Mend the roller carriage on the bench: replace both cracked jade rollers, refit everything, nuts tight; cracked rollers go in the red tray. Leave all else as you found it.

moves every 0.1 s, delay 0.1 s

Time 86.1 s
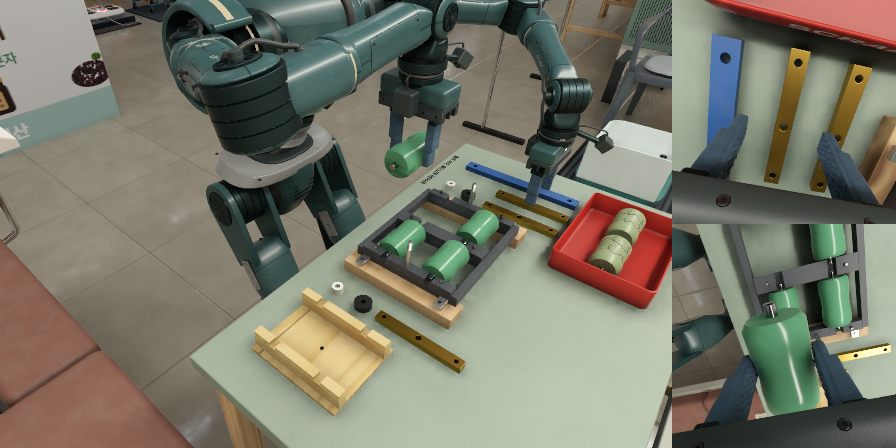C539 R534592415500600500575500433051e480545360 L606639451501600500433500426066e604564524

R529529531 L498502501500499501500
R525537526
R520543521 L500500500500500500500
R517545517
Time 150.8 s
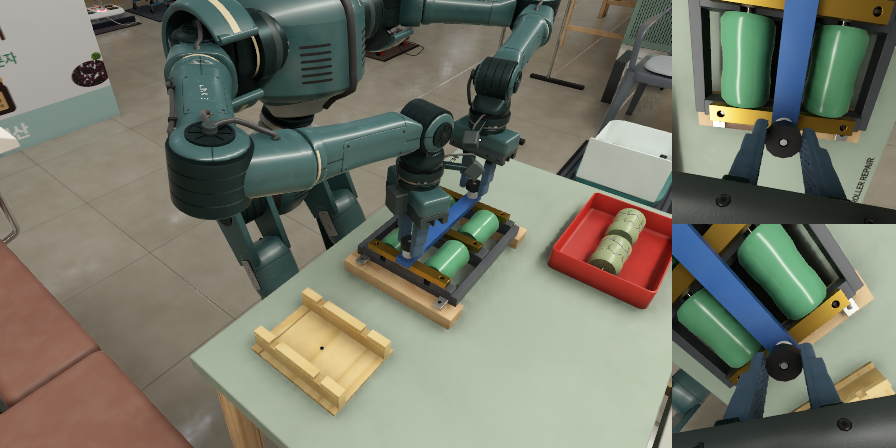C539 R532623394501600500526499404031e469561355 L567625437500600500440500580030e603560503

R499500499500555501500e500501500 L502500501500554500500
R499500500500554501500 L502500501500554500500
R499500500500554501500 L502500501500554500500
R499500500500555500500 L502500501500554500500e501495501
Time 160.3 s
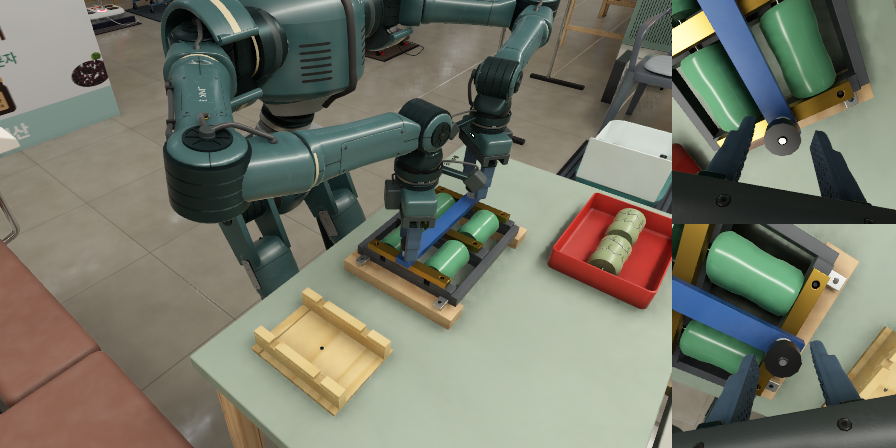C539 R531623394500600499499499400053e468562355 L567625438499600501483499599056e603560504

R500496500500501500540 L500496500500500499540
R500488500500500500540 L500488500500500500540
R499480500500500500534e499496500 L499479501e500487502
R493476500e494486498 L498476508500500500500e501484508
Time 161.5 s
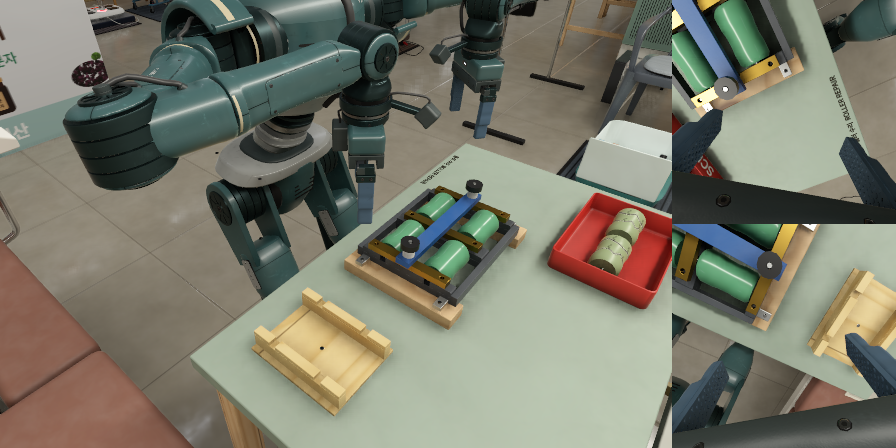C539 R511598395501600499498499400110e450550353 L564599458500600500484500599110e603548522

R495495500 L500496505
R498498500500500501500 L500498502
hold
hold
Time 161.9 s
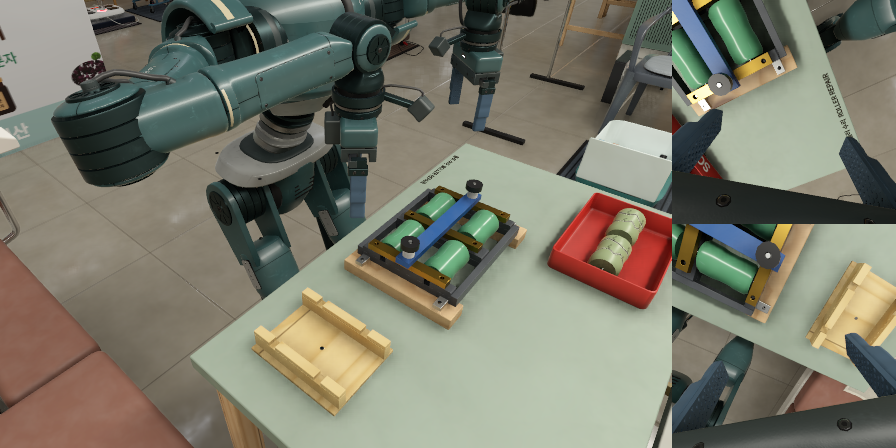C539 R509596395500600499498499400110e447549353 L564597460499600500484500599110e603547525

hold
hold
hold
hold
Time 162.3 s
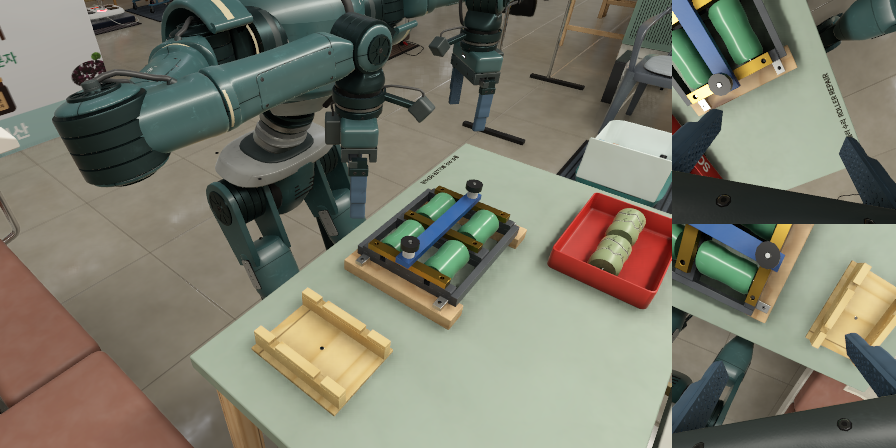C539 R509596395500600499498499400110e448549353 L564597460499600501484499599110e603547524

hold
hold
hold
hold
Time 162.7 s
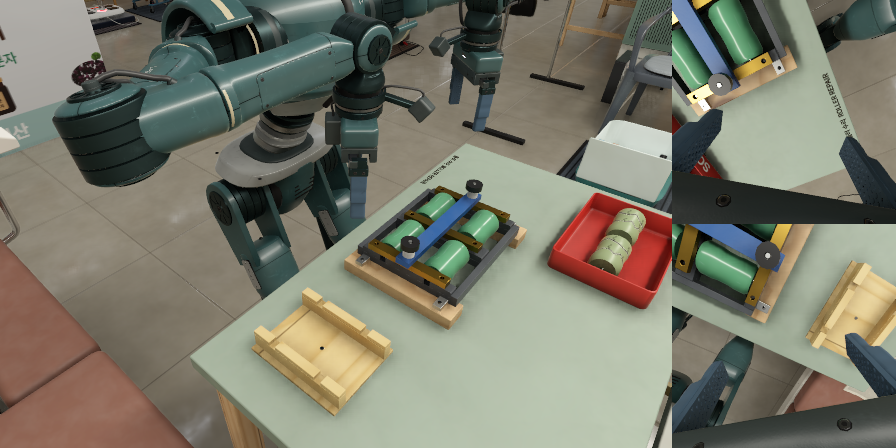C539 R509596395500600499498499400110e448549353 L564597460499600501484499599110e603547524

done
